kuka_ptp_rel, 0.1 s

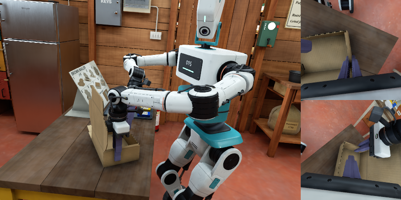R joints 80 28 -89 112 -116 54 -14, 456 74 117, 29 56 -78, 91 10 41, 0. L joints 84 32 -94 83 86 -82 58, 521 164 38, 0 0 -100, -10 99 0, 8. Torso joints 325. Base. Camera 681 860 541, -36 -87 -34, -93 35 8

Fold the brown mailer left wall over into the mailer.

R: PTP_REL {A1 -1.11, A2 -2.36, A3 -0.20, A4 -1.33, A5 -2.18, A6 -0.47, A7 1.30}
R: GRIP(0.4)
L: PTP_REL {A1 0.01, A2 -0.05, A3 -0.01, A4 0.00, A5 -0.01, A6 -0.02, A7 0.04}
L: GRIP(1.4)
